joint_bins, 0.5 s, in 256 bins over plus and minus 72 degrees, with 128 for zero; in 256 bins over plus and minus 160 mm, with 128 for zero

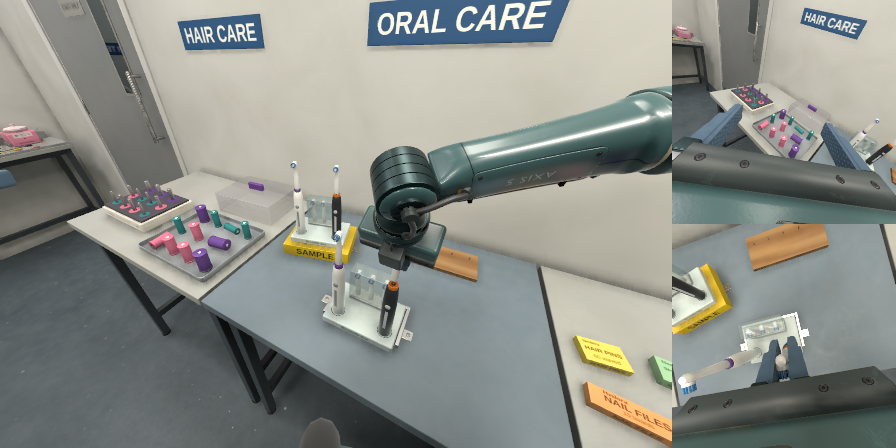R joints 121 31 -110 121 -93 85 119, 425 -133 225, 38 -22 -90, -53 -85 -2, 12. L joints 6 49 48 133 -125 79 15, 413 464 392, 97 11 -19, 12 -99 4, 110. Torso joints 374. Base. Head -3 34. Camera 117 -5 520, 82 -4 -57, -5 -100 0

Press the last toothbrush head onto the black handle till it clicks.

126 128 127 129 125 127 130 0 128 128 128 128 128 128 128 255 128 128 128 128 128 128
